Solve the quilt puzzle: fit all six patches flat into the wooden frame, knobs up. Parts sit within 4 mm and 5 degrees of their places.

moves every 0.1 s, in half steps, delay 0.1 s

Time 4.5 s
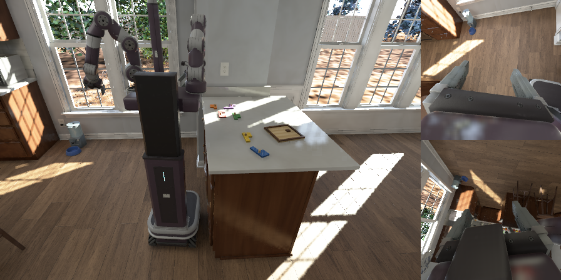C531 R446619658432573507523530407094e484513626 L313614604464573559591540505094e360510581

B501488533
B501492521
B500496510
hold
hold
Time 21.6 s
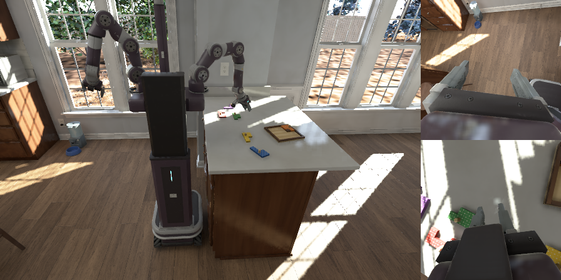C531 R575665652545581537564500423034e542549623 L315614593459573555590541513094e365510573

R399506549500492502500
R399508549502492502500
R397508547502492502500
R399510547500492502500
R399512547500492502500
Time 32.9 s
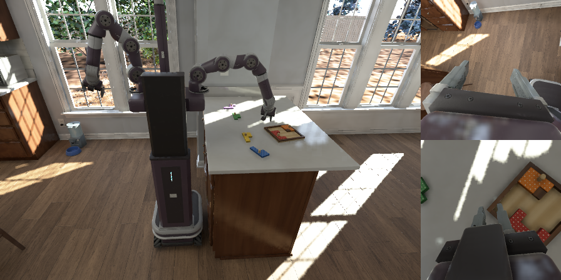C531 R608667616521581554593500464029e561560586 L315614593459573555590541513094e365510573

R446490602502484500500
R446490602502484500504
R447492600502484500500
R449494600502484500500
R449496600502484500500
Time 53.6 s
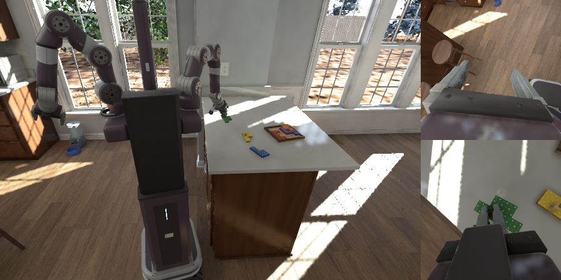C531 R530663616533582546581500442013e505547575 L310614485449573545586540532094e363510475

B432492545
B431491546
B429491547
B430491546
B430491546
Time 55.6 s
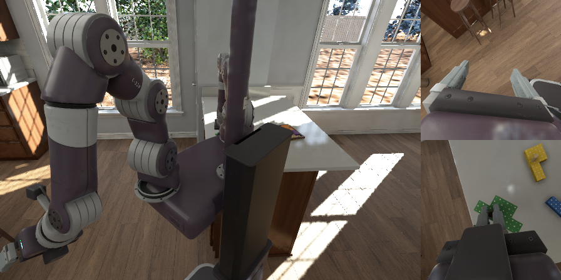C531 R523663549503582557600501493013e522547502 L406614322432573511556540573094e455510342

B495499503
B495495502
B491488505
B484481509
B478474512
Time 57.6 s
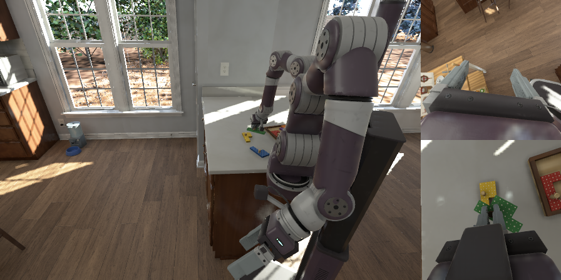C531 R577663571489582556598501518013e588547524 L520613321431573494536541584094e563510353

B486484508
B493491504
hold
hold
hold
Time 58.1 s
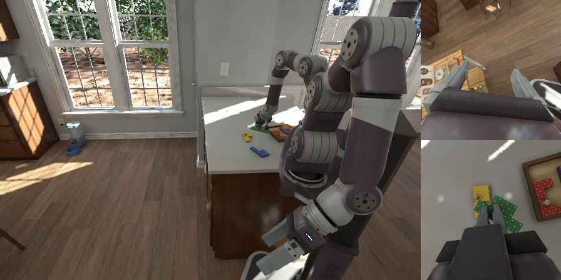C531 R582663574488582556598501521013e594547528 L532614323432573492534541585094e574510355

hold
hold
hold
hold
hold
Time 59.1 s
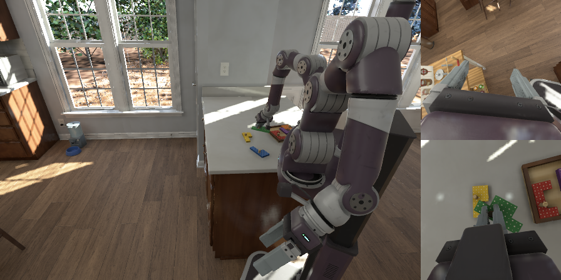C531 R585662574485582555597500525013e598547529 L531614323432573492534540585094e574510355

R591496514500470500500
R599498515500468500500
R599502515500466498500
R599506515500466498500
R599510515500466498500
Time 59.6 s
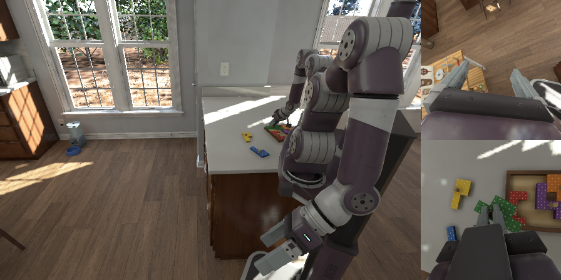C531 R609662578470582549586501551013e625547533 L531614323432573492534540585094e574510355

R599514513500466498500
R595518512500466498500
R590522510500468500500
R576528508500474498500
R556530503500482498500
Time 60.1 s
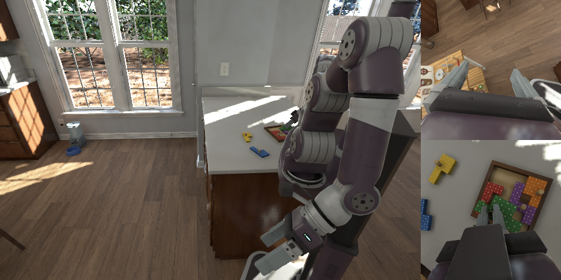C531 R635666582456582537566501575013e649555536 L531614323432573492534540585094e574510355

R532524502500488498500
R512516502
R502508500
hold
hold
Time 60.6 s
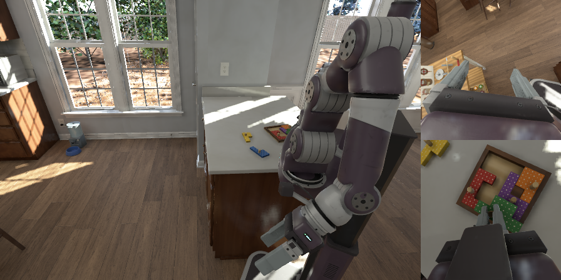C531 R644673583453582533558500581013e656563536 L531614323432573492534540585094e574510355

R496498499500498500500
hold
hold
hold
R498498498
hold
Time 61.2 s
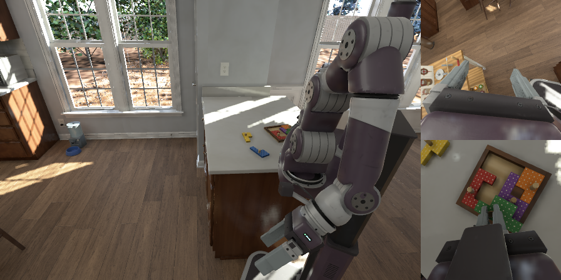C531 R644673583453582532558500582013e656563536 L531614323432573492534541585094e574510355

R496498498
R496498498
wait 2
R500508498
R500516498
R500520498
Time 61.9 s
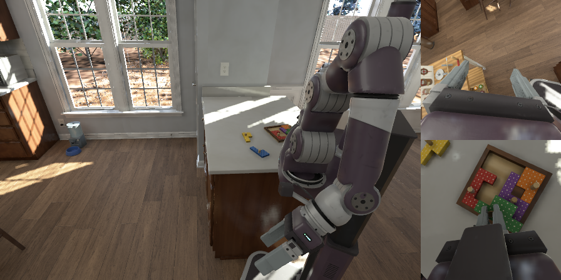C531 R644673583453582532558500582013e656564536 L531614323432573492534540585094e574510355

R502516500
R500508500
hold
R498498498
hold
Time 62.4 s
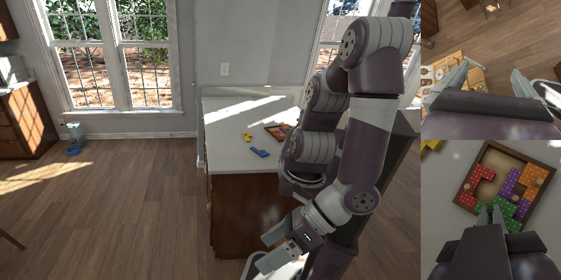C531 R644677583453582532558500582014e656567536 L531614323432573492534541585094e574510355

hold
R498500500
R496502499
R496506499
R498508500
R498508500
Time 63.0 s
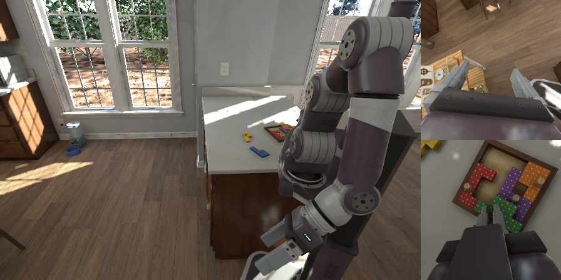C531 R644678583453582532557500582014e656568536 L531614323432573492534541585094e574510355

R498510498
R498510498
R500510498
R500508500
R498508500
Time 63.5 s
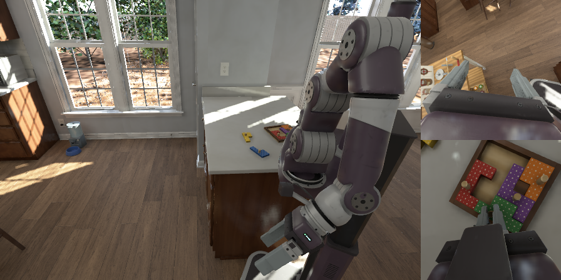C531 R644681583453582532558501582014e657571537 L531614323432573492534540585094e574510355

hold
hold
R498500498500498500510
R498500498500498500509
R498498500
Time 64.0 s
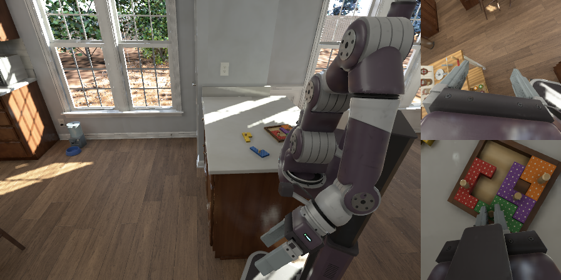C531 R644682582453582532557501582024e657572537 L531614323432573492534540585094e574510355

R498488500
R498474500
R490462499
R478454499500496500500
R456454500500490500503
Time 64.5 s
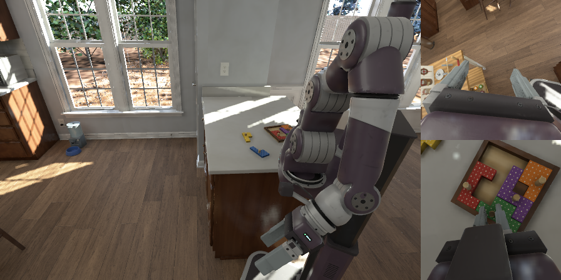C531 R644678583453582532557500582023e656568536 L531614323432573492534541585094e574510355

R433458501500484502506
R413468503500480502500
R399476503500476502503
R393484504500474500500
R393488504502474500503
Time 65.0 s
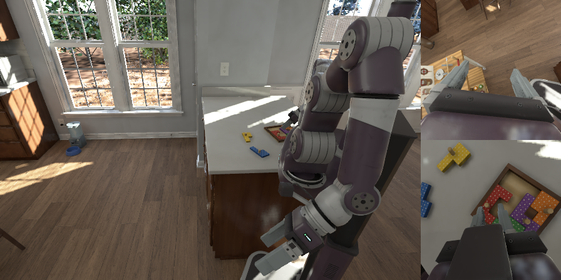C531 R625668583448582525544501590032e645559539 L531614323432573492534541585094e574510355

R393490504502474502500
R391492504500474502500
R393498502500476502500
R393502502502476502500
R395504505502474502500
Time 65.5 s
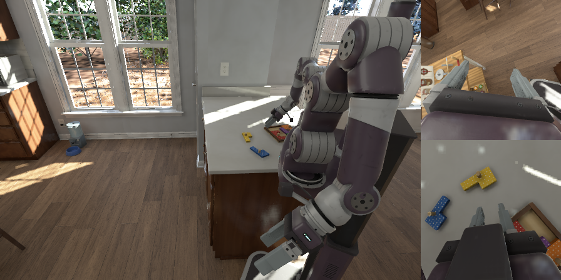C531 R596666584444582512522500598035e626558544 L531614323432573492534540585094e574510355

R395508503500474502500
R407514502500478502500
R423520504502482502500
R445520501502488502500
R468518500502494502500
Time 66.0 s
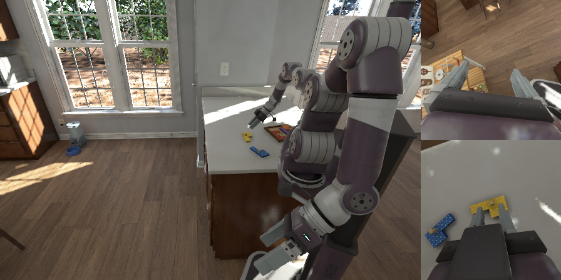C531 R571670585441581499500500600035e610566546 L531614323432573492534540585094e574510355

R486510500
R496504499500498500500
hold
hold
hold
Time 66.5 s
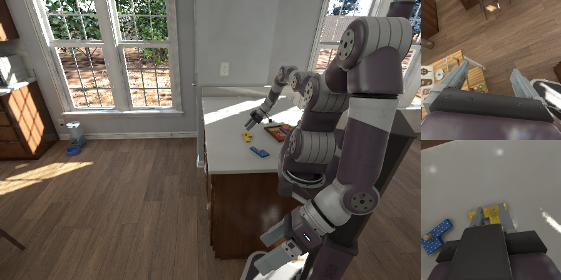C531 R566673585441581497496500600035e607569547 L531614323432573492534540585094e574510355

hold
hold
R502498500
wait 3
R496508498
R492520497
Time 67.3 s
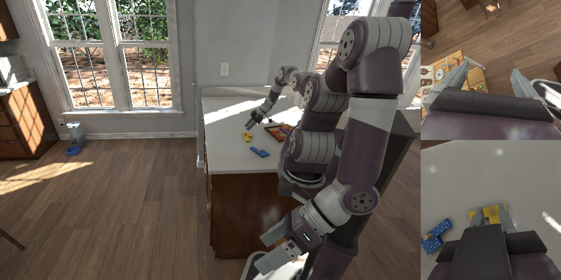C531 R566673585441581498496500600035e607569547 L531614323432573492534540585094e574510355

R490530497
R490534499
R494532497
R498526500
R500520500
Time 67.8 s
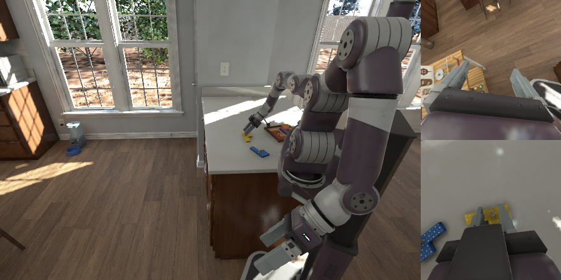C531 R564681585441581497496500600035e606577547 L531614323432573492534540585094e574510355

R500514500
R500506498
hold
hold
R500498500500502500465
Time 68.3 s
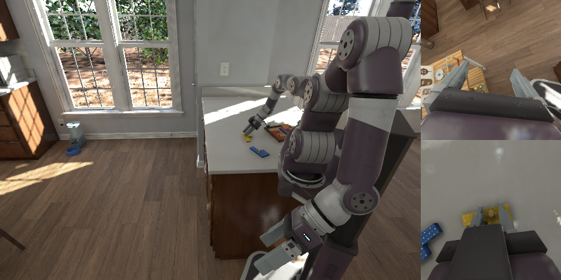C531 R564684585441581498496500600035e605580547 L531614323432573492534540585094e574510355

hold
hold
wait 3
R500484498
R500470498
R502456498
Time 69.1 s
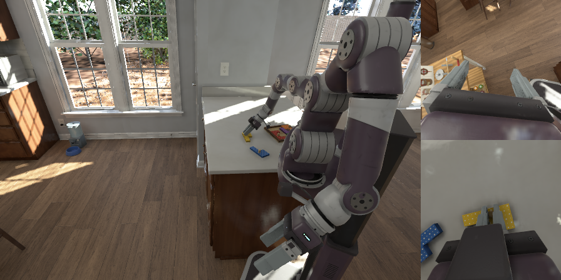C531 R564683585441581498497500600014e605579547 L531614323432573492534541585094e574510355

R504448499500504500500
R510452499500512500500
R514460502498520500500
R521472507500528500500
R527484508500534500500
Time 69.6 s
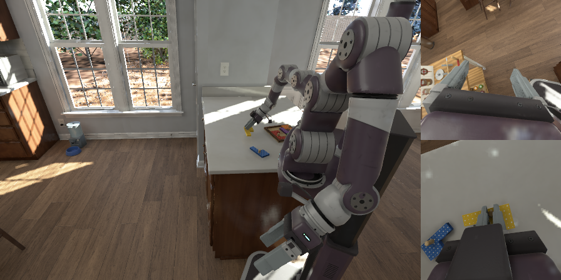C531 R566672586441581503506500600014e607567546 L531614323432573492534541585094e574510355

R529490506500536500500
R529492506500538500500
R531492508500538500500
R531494508500538500500
R531494506500538500500
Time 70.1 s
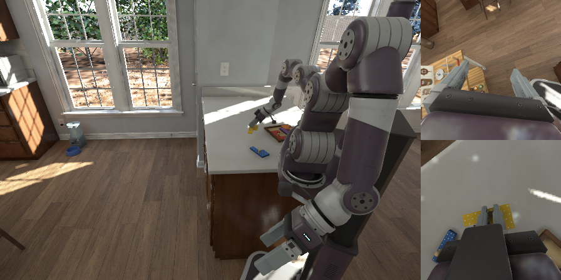C531 R574669588446581523539500592014e610560544 L531614323432573492534541585094e574510355

R531494506500538500500
R531492506500538500500
R531492506500538500500
R531494506500538500500
R531496506500538500500
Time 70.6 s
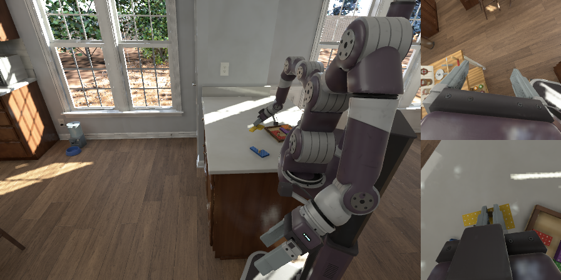C531 R583667590457581541569500572014e611556540 L531614323432573492534541585094e574510355

R531496506500538498500
R533494506500538498500
R533494506500538500500
R533496506500538500500
R533496506500538500500
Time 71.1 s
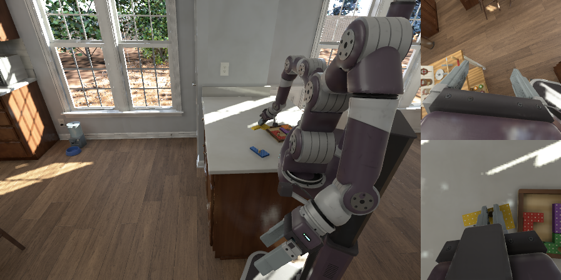C531 R592666592474581553590500544014e610555537 L531614323432573492534541585094e574510355

R533496506500538500500
R534496504500538498500
R534496504500540498500
R532496504500538500500
R532498504500538500500
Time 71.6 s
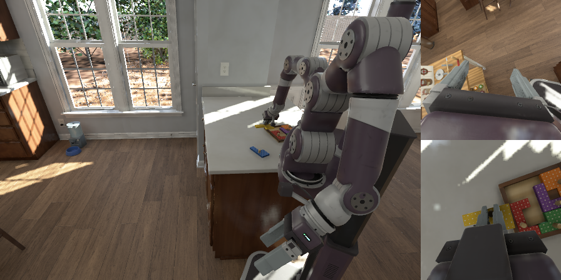C531 R601666594494581559600500509014e608554535 L531614323432573492534540585094e574510355

R534498504500538498500
R534498502500538498500
R534498502500538500500
R534500502502540500500
R534500502500540498500
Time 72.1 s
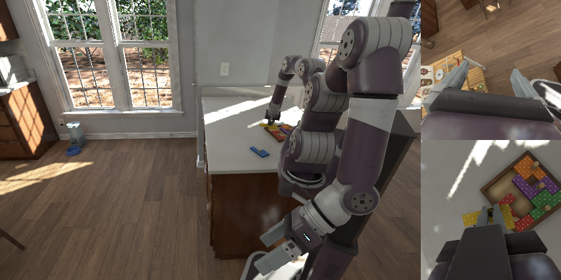C531 R610666595515581557597500474014e606554536 L531614323432573492534540585094e574510355

R534500500500538498500
R532500500500538498500
R532500500502538500500
R532500500500538500500
R534500500500538500500
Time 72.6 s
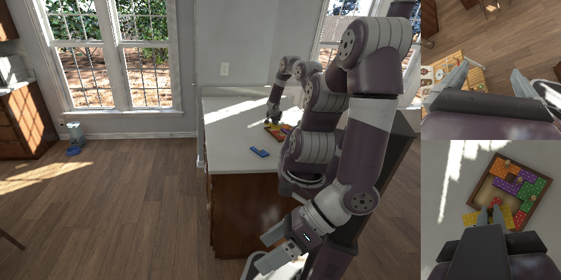C531 R619666595534581548581500441014e605556540 L531614323432573492534540585094e574510355

R533500498500538498500
R533502498500538498500
R531502498500538500500
R531502498500538500500
R531502498500538500500
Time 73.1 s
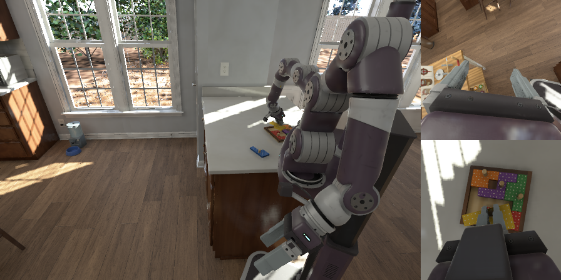C531 R629667595549581532555500416014e605559543 L531614323432573492534540585094e574510355

R531504496500536500500
R527508495500534500500
R523514497502528500500
R516522498502520498500
R510528499500512498500
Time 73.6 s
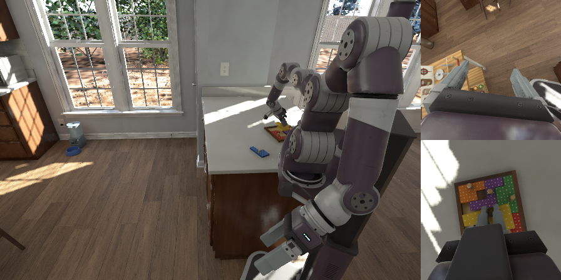C531 R636670594557581515525500403014e608566546 L531614323432573492534540585094e574510355

R504526499500506500500
R500520498
R498510500
hold
hold
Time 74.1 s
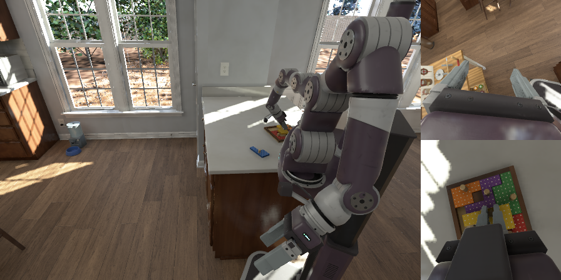C531 R637676594558581511519500402014e609573547 L531614323432573492534540585094e574510355

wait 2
R500498498
R499500496500498500500
R497502496498498500500
R497506496
R498508498
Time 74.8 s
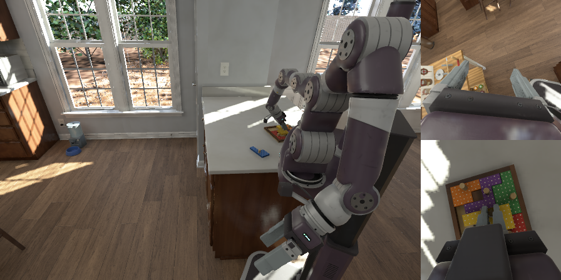C531 R637677594558581511520499402014e608573547 L531614323432573492534540585094e574510355

R498508500
R498510500
R500510498
R500510498
R500508498
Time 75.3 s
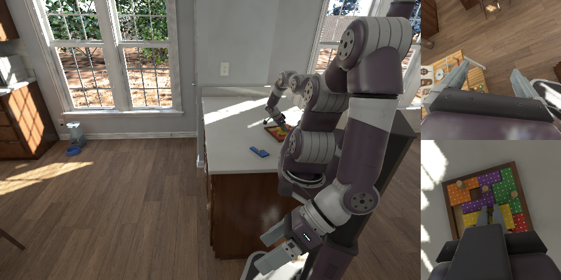C531 R637680594558581511520499402014e608576548 L531614323432573492534540585094e574510355

R500508498
R500510498
hold
hold
hold
R500500500500502500510
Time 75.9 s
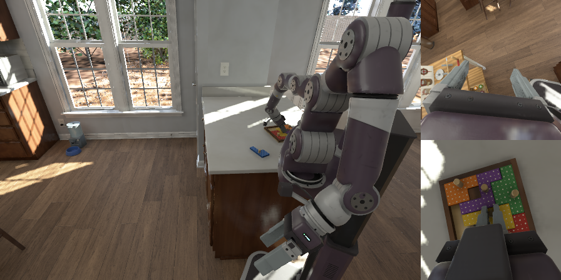C531 R637682594558581511520499402014e608579548 L531614323432573492534540585094e574510355

R500500500500502500508
hold
hold
R500492498
R500480498
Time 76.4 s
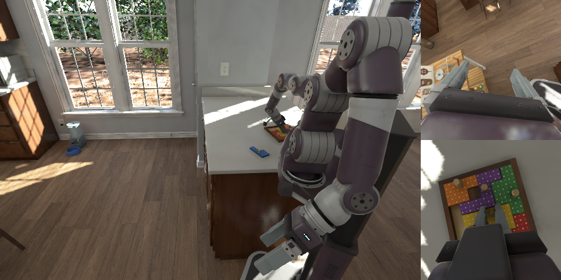C531 R637682594558581511519499402022e608579548 L531614323432573492534541585094e574510355

R499466496500498500500
R495456493500494500500
R489454489500488500500
R484462482500480500500
R477472475500472500503
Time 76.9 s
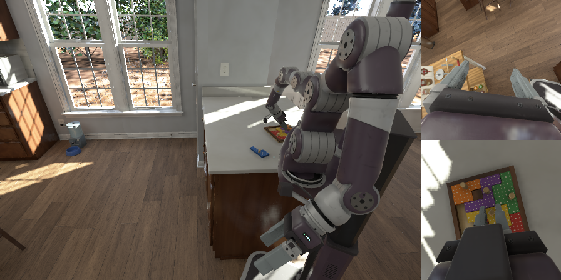C531 R636674593557581514525499403022e608569547 L531614323432573492534541585094e574510355

R472480470500466500500
R470486468500464500500
R468490468498464500500
R468492468498464500503
R468492466500462500500
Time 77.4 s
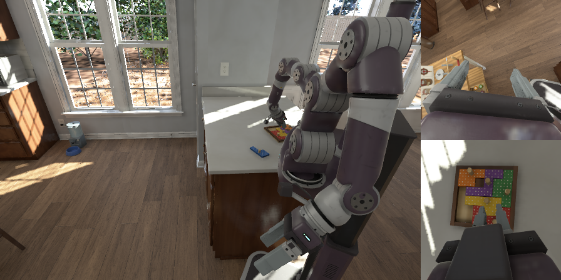C531 R629669586550581531553499415025e604558541 L531614323432573492534541585094e574510355

R468492466500462502500
R468492466498462502500
R468494468498462500503
R466496467500462500500
R466496467500462500500
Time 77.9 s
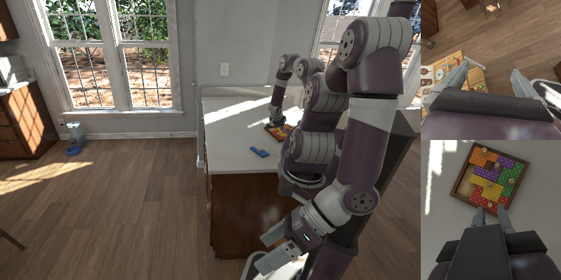C531 R620667576536581546580499440031e602552535 L531614323432573492534541585094e574510355

R468496468500462500500
R468496468500462502500
R466496465500462502500
R466498465500464500504e501494492
R466498467500462500500e501496494
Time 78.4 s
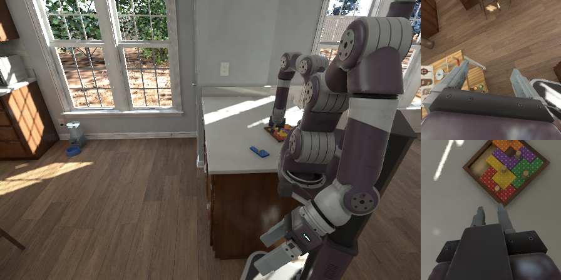C531 R611666567517581556596500471031e602550529 L531614323432573492534540585094e574510355

R466500465498462500500e505498495
R466500465498462500500e505500493
R466500465500462500500e507502495
R466502465500462502500e508504497
R466502465500460502500e508506499
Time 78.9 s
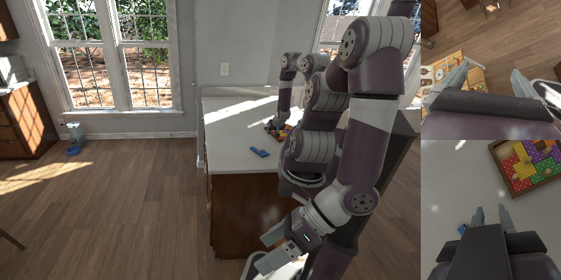C531 R601666557497582557600499506035e602549527 L531614323432573492534540585094e574509355

R468502466500460500500e508506499
R468504464500462500500e506508499
R466506463500462500500e506510501
R466504463500462500500e506510503
R468504464500462500500
